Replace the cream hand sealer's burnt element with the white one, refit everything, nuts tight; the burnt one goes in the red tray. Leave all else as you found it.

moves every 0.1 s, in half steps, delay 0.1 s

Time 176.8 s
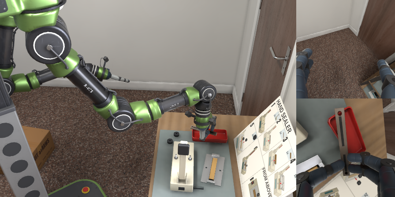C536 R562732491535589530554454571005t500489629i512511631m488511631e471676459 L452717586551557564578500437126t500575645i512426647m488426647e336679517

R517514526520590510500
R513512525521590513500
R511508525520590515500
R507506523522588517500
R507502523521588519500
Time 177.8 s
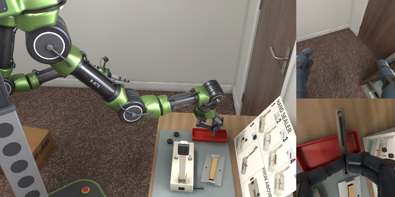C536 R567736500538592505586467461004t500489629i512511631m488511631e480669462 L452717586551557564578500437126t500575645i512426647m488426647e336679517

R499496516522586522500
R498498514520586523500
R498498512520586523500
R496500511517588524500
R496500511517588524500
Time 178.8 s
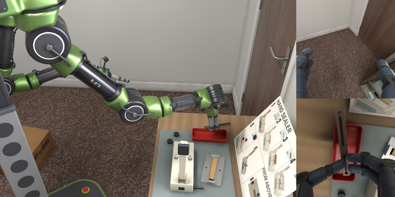C536 R566737505508600498500498400005t500489629i512511631m488511631e480669461 L452717586551557564578500437126t500575645i512426647m488426647e336679517

hold
R498502499
hold
hold
hold
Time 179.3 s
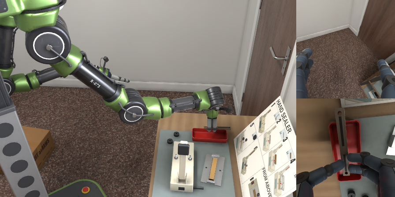C536 R566739505506600500489500401005t500489629i512511631m488511631e480670461 L452717586551557564578500437126t500575645i512426647m488426647e336679517

R481508500497500510500
R464522501492500518500
R456536501490500524500
R458546499491502522500
R469546499
R482538498
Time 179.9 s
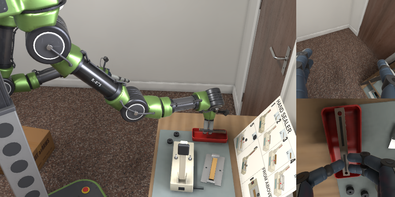C536 R560745505494600495489494401005t500489629i512511631m488511631e482668463 L452717586551557564578500437126t500575645i512426647m488426647e336679517

R492524499499500504500
hold
hold
hold
hold
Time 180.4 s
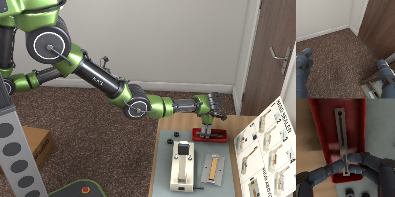C536 R559749505491599494489493401005t500489629i512511631m488511631e484666463 L452717586551557564578500437126t500575645i512426647m488426647e336679517

hold
Rt500504497i500496498m500496498
Rt500499500i500499500m500499500
Rt500498500i500502500m500502500
Rt500497500i500503500m500503500
Rt500497500i500504500m500504500
Ri500502500m500502500
hold
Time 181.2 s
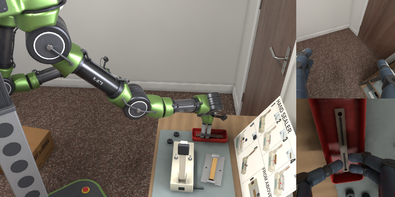C536 R559749505491599494489493401010t500486629i512514631m488514631e484666463 L452717586551557564578500437126t500575645i512426647m488426647e336679517

Rt500499500
hold
R498496499
R498492499
R498486499
R498474499
R498458499
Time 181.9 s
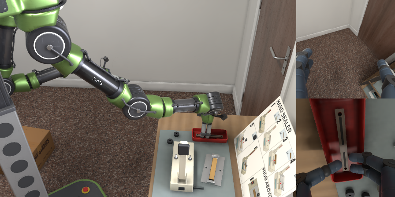C536 R559747505491599494489493401012t500485629i512514631m488514631e483667463 L452717586551557564578500437126t500575645i512426647m488426647e336679517

R498450499
R496446499
R498456499
R498472499
hold
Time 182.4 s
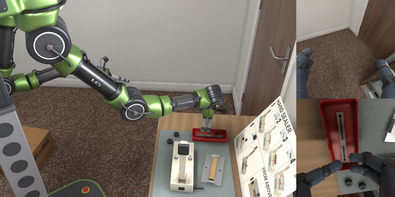C536 R559739505491599494489493401012t500485629i512514631m488514631e481669462 L452717586551557564578500437126t500575645i512426647m488426647e336679517

hold
hold
R502482486t500496500i500504499m500504499
R508466469503502499500t500495500i500505499m500505499
R516454438504502499500m500504500
R523452413
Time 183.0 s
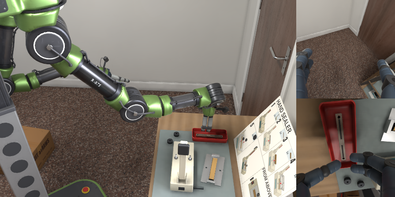C536 R559736503492599495488494401019t500481629i512517630m488517630e480670460 L452717586551557564578500437126t500575645i512426647m488426647e336679517

R528450391504502499500
R532448380
R532442374
R530436373498502499500
R527430374496502499500
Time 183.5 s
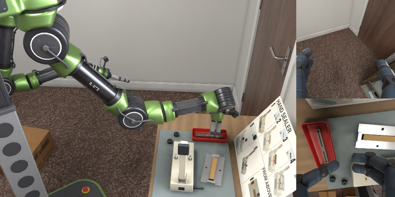C536 R565726481492600497487496401021t500480629i512519630m488518631e482670451 L452717586551557564578500437126t500575645i512426647m488426647e336679517

R524426378
R522424377496502499500
R518424378497504497500
R517426375497504495500
R512434371499506496500
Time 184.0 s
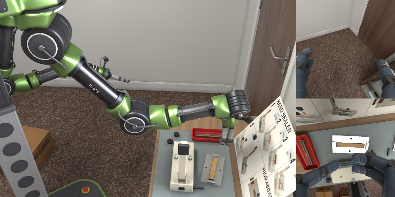C536 R570712457493600496485495401021t500480629i512519630m488518631e486667442 L452717586551557564578500437126t500575645i512426647m488426647e336679517

R507452366501506496500
R501470360506506495500
R490498360508506494500
R479524363510504495500
R467550374508502494500
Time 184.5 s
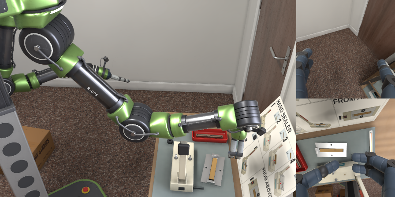C536 R572705433496600498481498402021t500480629i512519630m488518631e487666432 L452717586551557564578500437126t500575645i512426647m488426647e336679517

R456570387508500496500
R444586407503498497500
R434598422501494498500
R428606442497492497500
R430606455492490498500
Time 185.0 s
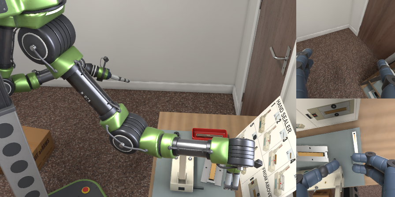C536 R563718412499600503482503402021t500480629i512519630m488518631e480669424 L452717586551557564578500437126t500575645i512426647m488426647e336679517

R436600471490490499500
R447590483492490499500
R461572492494492500500
R476556497
R485534500496498499500
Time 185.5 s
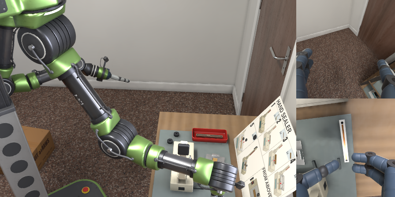C536 R552739406500600498488498401021t500480629i512519630m488518631e471674424 L452717586551557564578500437126t500575645i512426647m488426647e336679517

hold
hold
hold
hold
hold
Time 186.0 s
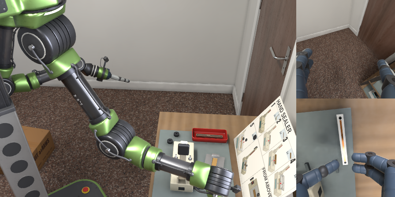C536 R551742406500600497489497401021t500480629i512519630m488518631e470675425 L452717586551557564578500437126t500575645i512426647m488426647e336679517

R497514501
R497532503t500503499i500498500m500497499
R496546505t500501500m500499500
R496548505500500500500t500504498i500497499m500496499
R497540503t500500501i500500501m500501500
R497530501
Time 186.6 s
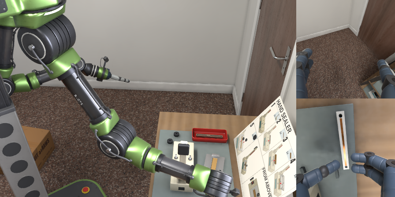C536 R550749406500600497489497401017t500483628i512517630m488516630e472674424 L452717586551557564578500437126t500575645i512426647m488426647e336679517

hold
hold
hold
hold
R497498501t500504500i500495500m500496500
Rt500505500
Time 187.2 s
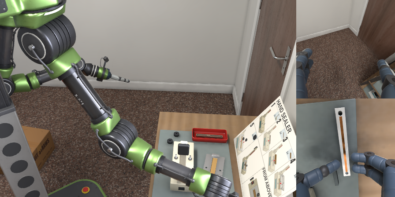C536 R550752406500600497489497401019t500482630i512518631m488518630e472674424 L452717586551557564578500437126t500575645i512426647m488426647e336679517

Rt500505499i500494499m500495500
Rt500505500i500494499m500495500
Rt500505500i500495500m500495500
Rt500502500i500501500m500495500
Ri500499499m500500499
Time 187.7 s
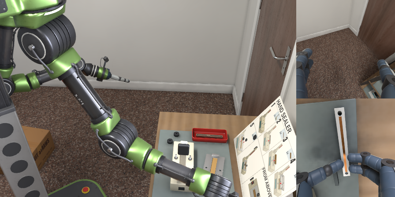C536 R551752406500600497489497401006t500488630i512511632m488512631e472674424 L452717586551557564578500437126t500575645i512426647m488426647e336679517

Rt500503498i500497498m500498498
Rt500504497i500496498m500497498
Rt500505497i500495498m500496498
hold
Rt500505497i500494497m500495498
hold
Rt500506496m500494497
hold
Rt500507496i500493497
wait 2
R497494501
R497488501
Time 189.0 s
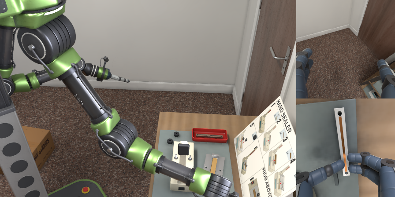C536 R551752406500600497489497401005t500490629i512511631m488511631e472674424 L452717586551557564578500437126t500575645i512426647m488426647e336679517

R497480501
R498474499
R498468499
R498468499
R498474499
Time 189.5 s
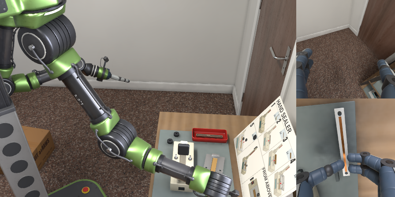C536 R550748406500600497489497401005t500489629i512511631m488511630e471675424 L452717586551557564578500437126t500575645i512426647m488426647e336679517

hold
hold
hold
hold
R503482503500486487500
R509468505500470473500
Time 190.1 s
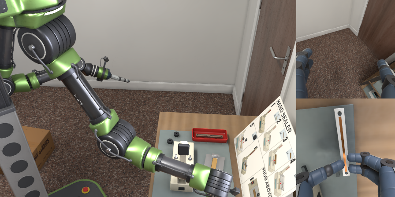C536 R551746406500600497489497401005t500489629i512511631m488511630e471675425 L452717586551557564578500437126t500575645i512426647m488426647e336679517

R515458507496452459500
R519452506493440449500
R523448507488432446500
R523446507482428444500
R523442507477426447500
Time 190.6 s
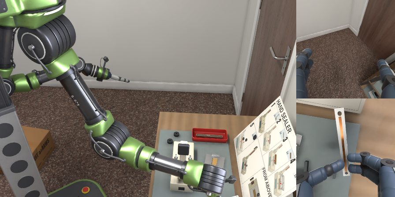C536 R554739407526597498518493402005t500489629i512511631m488511630e465678427 L452717586551557564578500437126t500575645i512426647m488426647e336679517

R523438507471426447500
R524434510466428449500
R524430510461428452500
R524426512458430455500
R523422514453430458500
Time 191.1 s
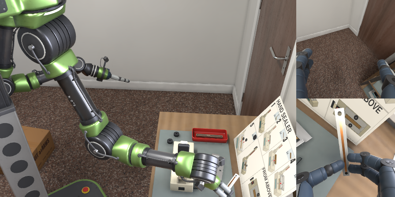C536 R561726409560580502557459429005t500489629i512511631m488511630e458681430 L452717586551557564578500437126t500575645i512426647m488426647e336679517

R524418516449430463500
R523418520446430466500
R521418526442430471500
R519422531441432475500
R518426542441430481500
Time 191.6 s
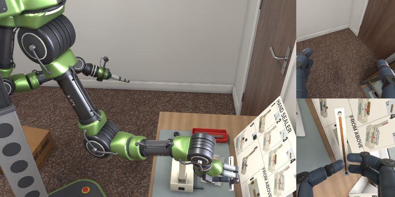C536 R566710412575565510566427480005t500489629i512511631m488511630e458682433 L452717586551557564578500437126t500575645i512426647m488426647e336679517

R516434549439430487500
R513448559441428494500
R508462568441426500500
R503480576444424505500
R497494583447422508500
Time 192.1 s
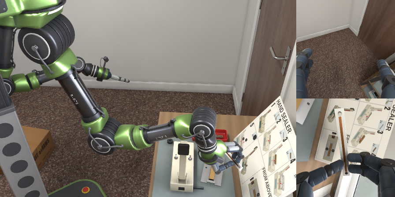C536 R570699423572566521556427540005t500489629i512511631m488511630e461681437 L452717586551557564578500437126t500575645i512426647m488426647e336679517

R491510587448422511500
R484524591452422512500
R477536591454420513500
R471544591454418513500
R465548590457416511500
